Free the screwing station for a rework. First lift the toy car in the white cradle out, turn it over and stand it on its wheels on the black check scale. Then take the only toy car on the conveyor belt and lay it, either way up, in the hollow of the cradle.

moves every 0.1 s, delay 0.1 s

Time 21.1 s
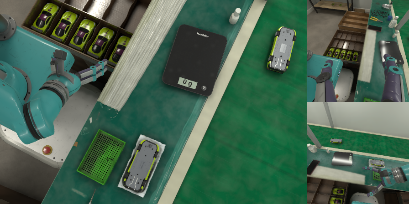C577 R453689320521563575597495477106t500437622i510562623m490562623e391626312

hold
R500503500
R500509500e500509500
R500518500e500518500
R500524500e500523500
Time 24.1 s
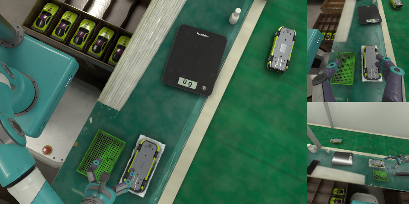C577 R473722251527570566593500463079t500453623i510546623m490546623e421674265

R518536479
R516535491
R513529496
R508517498
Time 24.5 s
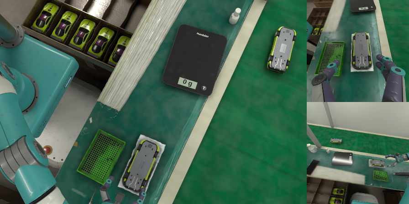C577 R480735243527571565592500461079t500453623i510546623m490546623e426688259

R503507499500501500500
hold
hold
R501501501
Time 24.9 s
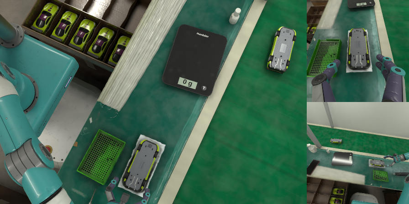C577 R481738243528571565592500460079t500453623i510546623m490546623e427689259

R503509504
R505518508t500501500i500499500m500499500
R505523509t500505500i500496500m500496500
R504521508t500501500i500499500m500499500
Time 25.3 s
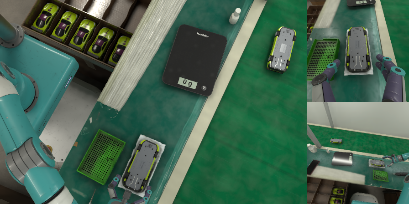C577 R483744246528571565592500460077t500454623i510545623m490545623e428689260

R503518506i500499500m500499500
R502515504499501500500
R501509502
hold
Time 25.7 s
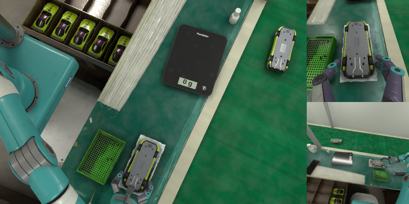C577 R483750248529571564591500460076t500454623i510544623m490545623e429689260

hold
Rt500503499i500495500
Rt500511499i500487500
Rt500511500
Rt500509500i500495500
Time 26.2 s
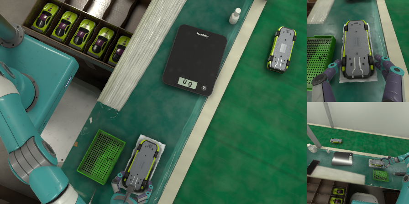C577 R483750248529571564591500459067t500460622i510537623m490545623e429689260

Rt500496500i500499500m500497500
Rt500499500i500496500m500494500
Rt500502500i500493500m500493501
Rt500504500i500494500
